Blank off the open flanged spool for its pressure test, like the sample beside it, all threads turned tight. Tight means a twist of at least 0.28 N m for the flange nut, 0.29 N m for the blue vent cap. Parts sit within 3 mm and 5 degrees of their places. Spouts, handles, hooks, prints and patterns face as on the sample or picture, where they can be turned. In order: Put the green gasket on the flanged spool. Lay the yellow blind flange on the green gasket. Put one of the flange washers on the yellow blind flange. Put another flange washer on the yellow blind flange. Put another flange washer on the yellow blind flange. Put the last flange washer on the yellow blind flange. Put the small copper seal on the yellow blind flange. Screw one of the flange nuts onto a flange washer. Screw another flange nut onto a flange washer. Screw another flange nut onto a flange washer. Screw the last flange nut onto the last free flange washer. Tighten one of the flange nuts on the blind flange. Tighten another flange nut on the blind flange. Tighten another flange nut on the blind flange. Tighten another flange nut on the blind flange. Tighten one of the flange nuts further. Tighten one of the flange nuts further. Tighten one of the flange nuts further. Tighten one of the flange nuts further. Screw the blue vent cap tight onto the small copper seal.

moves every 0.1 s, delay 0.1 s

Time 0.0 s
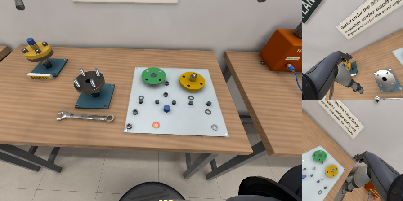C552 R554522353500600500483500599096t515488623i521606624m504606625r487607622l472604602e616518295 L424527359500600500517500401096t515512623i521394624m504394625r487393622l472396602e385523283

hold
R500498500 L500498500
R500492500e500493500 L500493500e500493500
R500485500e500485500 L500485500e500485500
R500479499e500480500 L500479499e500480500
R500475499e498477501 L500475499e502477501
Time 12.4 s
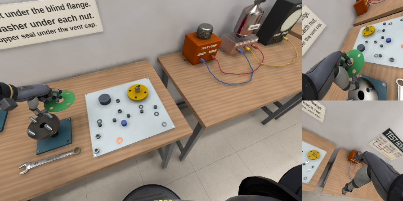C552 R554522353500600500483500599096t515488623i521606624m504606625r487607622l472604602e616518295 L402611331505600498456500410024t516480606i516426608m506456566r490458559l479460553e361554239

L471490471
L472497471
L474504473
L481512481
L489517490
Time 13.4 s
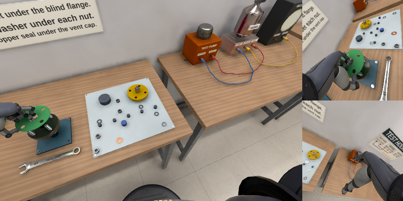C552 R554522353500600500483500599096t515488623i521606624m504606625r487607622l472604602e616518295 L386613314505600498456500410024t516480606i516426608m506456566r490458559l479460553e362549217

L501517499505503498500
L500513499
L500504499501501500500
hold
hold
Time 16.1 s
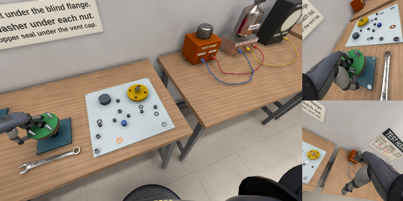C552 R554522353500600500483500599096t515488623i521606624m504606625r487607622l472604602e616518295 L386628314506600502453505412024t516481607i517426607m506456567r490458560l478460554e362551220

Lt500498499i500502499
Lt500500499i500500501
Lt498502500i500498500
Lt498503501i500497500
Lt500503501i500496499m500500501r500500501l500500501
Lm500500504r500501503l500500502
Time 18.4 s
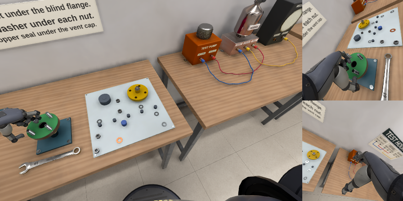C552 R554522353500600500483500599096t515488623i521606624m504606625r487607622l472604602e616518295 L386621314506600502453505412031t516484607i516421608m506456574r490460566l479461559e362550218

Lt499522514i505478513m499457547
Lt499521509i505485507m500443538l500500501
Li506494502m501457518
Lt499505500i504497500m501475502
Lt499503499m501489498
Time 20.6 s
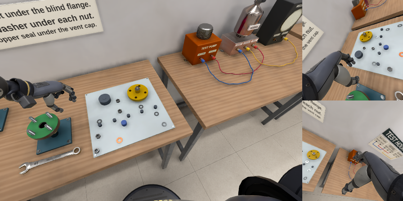C552 R554522353500600500483500599096t515488623i521606624m504606625r487607622l472604602e616518295 L419610337504600501454502411040t515481625i524425626m507426626r490460566l478461560e362553246

L541508529t500498499i500503499m500502499l501500500
L541509528500499501500t501486497i499510498m500508498r500500498l501500498e520505547
L541509528t500495499i500504499m500503499r501500500l501500499e523503546
L541509529t501488498i499506499m500506499r500499498l500500498
L541510529t499506501i500495501m500496501r500500501l500500501
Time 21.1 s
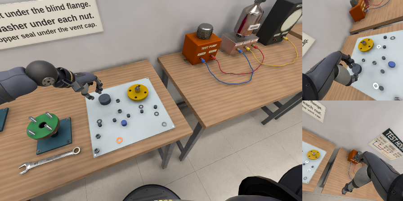C552 R554522353500600500483500599096t515488623i521606624m504606625r487607622l472604602e616518295 L442614353503600500454501411024t516472623i523433624m506433624r490460565l479461559e372557272

L540512528500500501500
L540512528i501495501
L540512528501499501500
L540512528e538506531
L539513528
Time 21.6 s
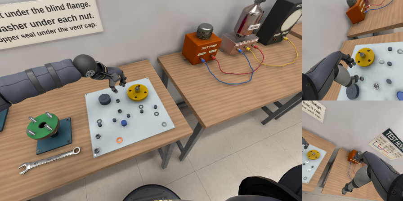C552 R554522353500600500483500599096t515488623i521606624m504606625r487607622l472604602e616518295 L464621369501600500455500411033t514477624i524429625m507429625r490460566l479461559e390562293

L537513526500500501500
L532511522
L524508516
L512504508
hold
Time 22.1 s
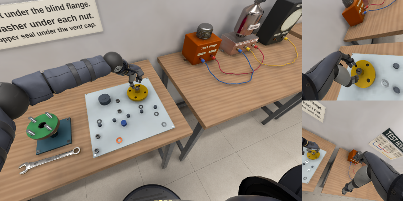C552 R554522353500600500483500599096t515488623i521606624m504606625r487607622l472604602e616518295 L481627380500600499455499411033t514477624i524429625m507429625r490460566l479461560e411566305

hold
L499500500
hold
L500501500
L500508500
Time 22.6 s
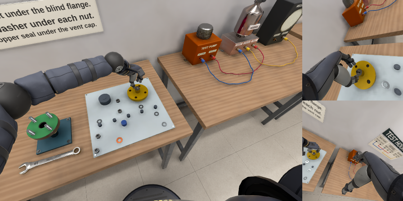C552 R554522353500600500483500599096t515488623i521606624m504606625r487607622l472604602e616518295 L481627381500600500455500411033t514477624i524429625m507429625r490460566l479461560e412566305

L499517500
L499521500
L500521501
L500518500e504506500
L500512500
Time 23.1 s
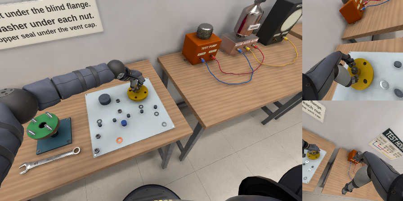C552 R554522353500600500483500599096t515488623i521606624m504606625r487607622l472604602e616518295 L481637381500600500455500411033t514477624i524429625m507429625r490460566l479461560e414571305

L500506500
hold
hold
hold
Lt501496500i500505500m500505500
hold
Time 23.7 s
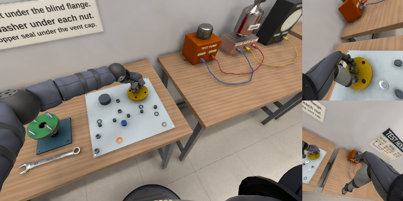C552 R554522353500600500483500599096t515488623i521606624m504606625r487607622l472604602e616518295 L481639381500600500455500411033t514477624i524429625m507429625r490460566l479461560e414572305

Li500505500m500505500
Lt500500501i500505500m500505500
Lt500502500i500505500m500505500
Lt500502500i500501500m500505500
Lt500494499i499503499m500502499
Lt501482496i498508497m499506497r500499498l500500498
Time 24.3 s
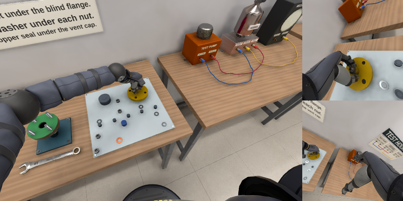C552 R554522353500600500483500599096t515488623i521606624m504606625r487607622l472604602e616518295 L481639381500600500455500411024t515476624i524436626m507438626r490460566l479461560e414572305

Lt502478494i498510497m499508496r500500497l501500497
hold
Li499511497m500509496r500500497l501499497
Lr500500497
Ll500500498
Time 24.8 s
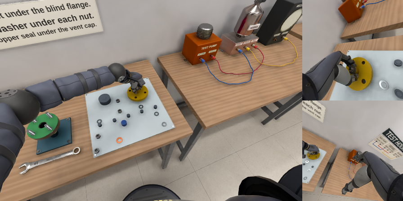C552 R554522353500600500483500599096t515488623i521606624m504606625r487607622l472604602e616518295 L481639381500600500455500411020t515473624i524437625m506438625r490460562l479460556e414572305

Lr500500497l500500498
hold
Lr500499497l500499498
hold
L500499499
L500498499r500499499l500499498
L500496500
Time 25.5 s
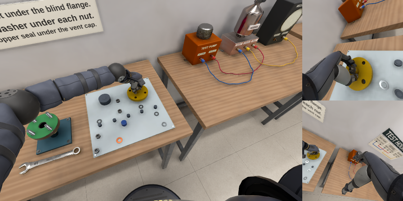C552 R554522353500600500483500599096t515488623i521606624m504606625r487607622l472604602e616518295 L481639381500600500455500411020t515473624i524437625m506438625r490459557l478459552e414572305

L500493500
L497489498t502478493i498512496m499510496r499499499
L493485495t502475491i498513495m499511495
L487483491t503472490i497515494m499512494r500499499
L481479487500501500500m500512495
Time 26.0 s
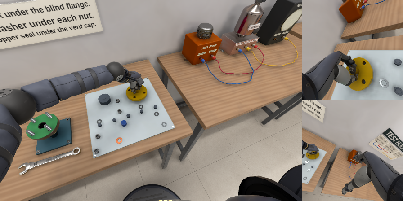C553 R554522353500600500483500599096t515488623i521606624m504606625r487607622l472604602e616518294 L480637380500600500455500411020t515473624i524437625m506438625r490458556l478458551e412571303

L476478484500502500500
L472478481500503500500
L468480477500503500500e465487480
L465478477500503500500e465484478
L465479476500503500500e466485475
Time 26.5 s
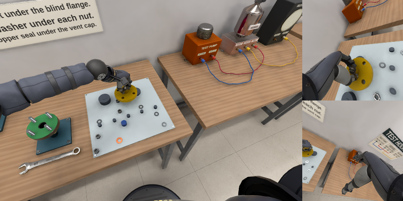C553 R554522353500600500483500599096t515488623i521606624m504606625r487607622l472604602e616518295 L466628371500600500452500412020t515473624i524437625m506438625r490457556l478458551e396565295

L465479476500503500500e469489473
L465480475499503500500e470489470
L464480475499503500500e472488469
L464481476500503500500e475488469
L465481476500503500500e477489467
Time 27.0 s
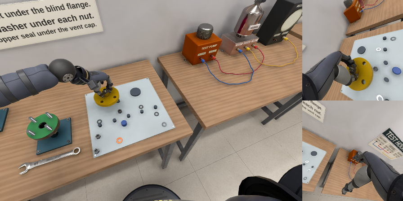C553 R554522353500600500483500599096t515488623i521606624m504606625r487607622l472604602e616518295 L446619358500600500447500415020t515473624i524437625m506438625r490457556l478458551e378559280

L465481476499503500500e478490464
L464481476500503500500e481490464
L464483475500503500500e483491463
L464483475499503500500e486492464
L464483476499503500500e488495463
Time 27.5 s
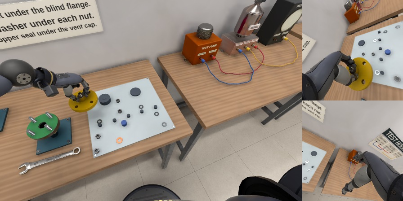C552 R554522353500600500483500599096t515488623i521606624m504606625r487607622l472604602e616518295 L426610345500600501442500418020t514473624i524437625m506438625r490457556l478458551e367554260

L464484476500503500500e490494463
L464486475500503500500
L464486475500503500500
L465488476499503500500
L467491477499502500500
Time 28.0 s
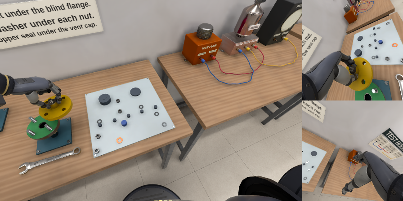C552 R554522353500600500483500599096t515488623i521606624m504606625r487607622l472604602e616518295 L406604332500600501438501422020t515473624i524437625m506438625r490457556l478458551e362552239

L472494481500502500500
L478498484500502501500
L485502489
L491505493499501500500
L496504496
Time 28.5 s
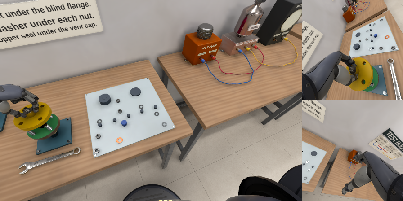C552 R554522353500600500483500599096t515488623i521606624m504606625r487607622l472604602e616518295 L391604322500600500435500424020t514473624i524437625m506438625r490457556l478458551e361551228

hold
hold
hold
hold
hold
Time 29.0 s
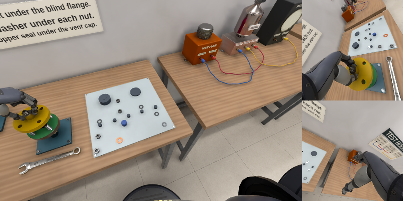C552 R554522353500600500483500599096t515488623i521606624m504606625r487607622l472604602e616518295 L390606321500600500434500425020t515473624i524437625m506438625r490457556l478458551e361551227

L502495499
hold
hold
hold
L501498499501499500500
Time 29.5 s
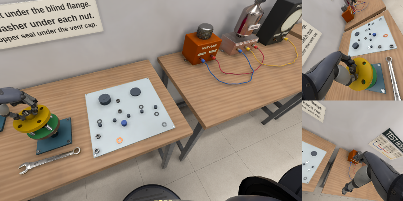C552 R554522353500600500483500599096t515488623i521606624m504606625r487607622l472604602e616518295 L390605321500600500434500425020t515473624i524437625m506438625r490457556l478458551e361551227

L501501499502498499500
L502502499502498499500
L502501499501498499500
L501501499
L501501499
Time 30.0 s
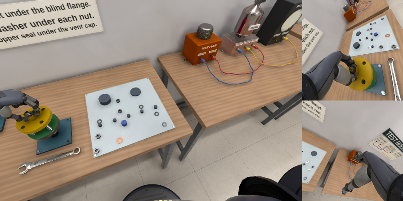C552 R554522353500600500483500599096t515488623i521606624m504606625r487607622l472604602e616518295 L390608321502600502437502422020t515473624i524437625m506438625r490457556l478458551e361551226

L501501499
L501500499
L501501499
L501502500
hold
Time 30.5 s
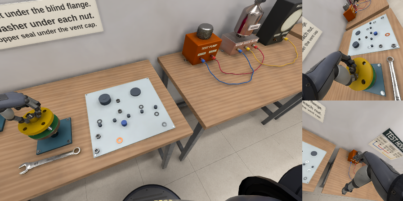C552 R554522353500600500483500599096t515488623i521606624m504606625r487607622l472604602e616518295 L390611321502600502437502422020t515473624i524437625m506438625r490457556l478458551e361551226

hold
hold
L501501499
L501506499
L501508499
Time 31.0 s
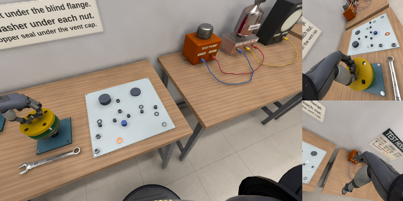C552 R554522353500600500483500599096t515488623i521606624m504606625r487607622l472604602e616518295 L390613321502600502437502422020t515473624i524437625m506438625r490457556l478458551e361551226

L501506499
L501504499
L501501499
L501499499
hold
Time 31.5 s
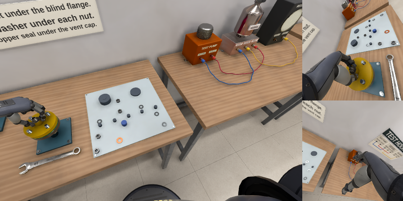C552 R554522353500600500483500599096t515488623i521606624m504606625r487607622l472604602e616518295 L390617321502600502437502422020t515473624i524437625m506438625r490457556l478458551e361552227

hold
hold
L500499499t502485496i499507498m500506498
Lt501500500i500501500m500501500
L501498499t500501500i500498500m500498500
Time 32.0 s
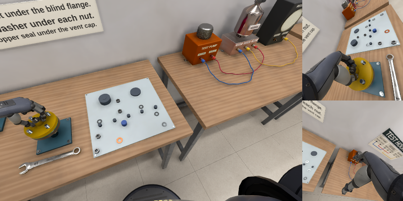C552 R554522353500600500483500599096t515488623i521606624m504606625r487607622l472604602e616518295 L390618321502600502437503422020t515473624i524437625m506438625r490457556l478458551e361552227

L501499499500500500500t500502500i500497500m500497500
Lt500503500i500496500m500496500
Lt500507500i500492500m500491500r500501502l500501501
Lt500509500i500490500m500489500r500503503l501502505
Lt500506500r500502506l500501504
